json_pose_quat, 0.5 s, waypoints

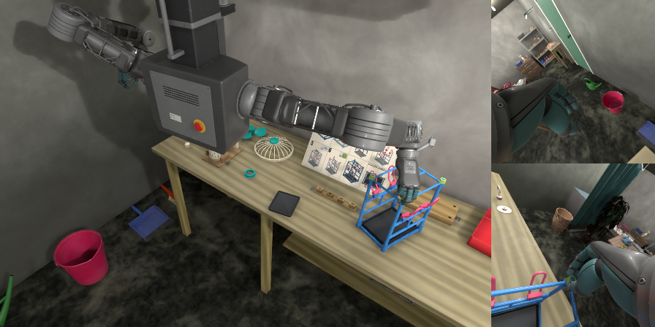R 186 -692 294, 1 0 -100, -90 -43 -1, 10, tips 15 35 124, 23 58 125, 6 62 125, -10 42 57. L 113 523 453, -1 1 -100, 95 -30 -1, 26, tips 15 -26 124, 24 -68 126, 6 -67 125, -10 -40 66. Base. Camera -733 -682 1078, 64 44 -63, 55 -84 -3
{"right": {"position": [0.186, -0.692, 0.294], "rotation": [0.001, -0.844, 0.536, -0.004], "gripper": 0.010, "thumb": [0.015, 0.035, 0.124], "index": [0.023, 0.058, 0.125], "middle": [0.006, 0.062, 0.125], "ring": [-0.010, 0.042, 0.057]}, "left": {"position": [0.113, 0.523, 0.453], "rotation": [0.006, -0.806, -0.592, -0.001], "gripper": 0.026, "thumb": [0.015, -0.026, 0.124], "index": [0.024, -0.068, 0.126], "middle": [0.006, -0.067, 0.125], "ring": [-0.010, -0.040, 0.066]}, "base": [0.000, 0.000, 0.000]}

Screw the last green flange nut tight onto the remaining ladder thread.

{"right": {"position": [0.187, -0.693, 0.294], "rotation": [-0.003, -0.451, 0.892, -0.002], "gripper": 0.000, "thumb": [0.016, 0.045, 0.121], "index": [0.023, 0.053, 0.124], "middle": [0.006, 0.056, 0.123]}, "left": {"gripper": 0.027, "thumb": [0.015, -0.025, 0.124], "middle": [0.006, -0.068, 0.125], "ring": [-0.010, -0.041, 0.065]}}
